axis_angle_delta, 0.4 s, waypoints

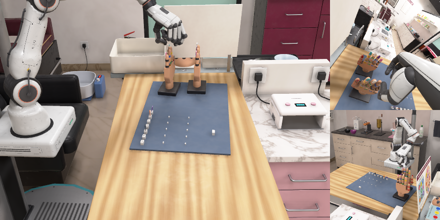R 612 355 244, 1 0 -100, 96 -28 1, 15, tips 24 41 155, 24 93 157, 9 62 105, -14 57 94, -31 55 84. Base. Camera 724 -1218 823, -8 86 -50, 100 8 -2

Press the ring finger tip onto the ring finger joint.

position: 0.3 0.1 -1.3; gripper: 1.6; thumb: -0.1 0.0 0.0; index: 0.0 -0.1 0.0; middle: 0.0 0.0 0.0; ring: 0.0 0.0 0.0; little: 0.0 0.0 0.0
base: 0.0 0.0 0.0
